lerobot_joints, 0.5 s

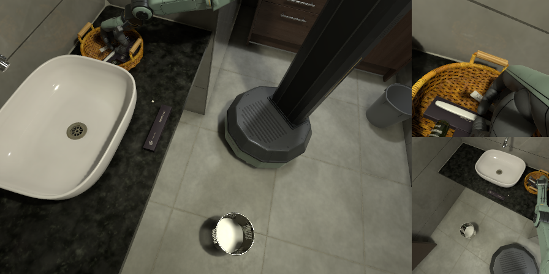R joints 29 46 31 -18 -38 49, 762 -397 775, 23 8 -97, 45 -89 3, 1, tips 23 40 129, 25 67 131, 8 54 77, -14 52 69. Torso joints 648. Camera 841 397 1485, -27 -34 -90, -87 49 8
{"j1.pos": 29.4, "j2.pos": 45.7, "j3.pos": 30.5, "j4.pos": -18.1, "j5.pos": -37.7, "j6.pos": 49.0, "grip.pos": 1, "thumb_x.pos": 22.6, "thumb_y.pos": 40.1, "thumb_z.pos": 128.7, "index_x.pos": 24.9, "index_y.pos": 66.9, "index_z.pos": 131.2, "middle_x.pos": 8.1, "middle_y.pos": 53.5, "middle_z.pos": 77.1, "ring_x.pos": -14.0, "ring_y.pos": 51.5, "ring_z.pos": 68.7, "t1.pos": 647.9}

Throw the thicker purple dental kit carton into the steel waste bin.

{"j1.pos": 29.4, "j2.pos": 45.7, "j3.pos": 30.5, "j4.pos": -18.0, "j5.pos": -37.7, "j6.pos": 49.0, "grip.pos": 5, "thumb_x.pos": 22.5, "thumb_y.pos": 38.5, "thumb_z.pos": 128.6, "index_x.pos": 23.9, "index_y.pos": 73.9, "index_z.pos": 130.2, "middle_x.pos": 8.1, "middle_y.pos": 52.5, "middle_z.pos": 88.4, "ring_x.pos": -13.0, "ring_y.pos": 48.5, "ring_z.pos": 78.3, "t1.pos": 647.8}
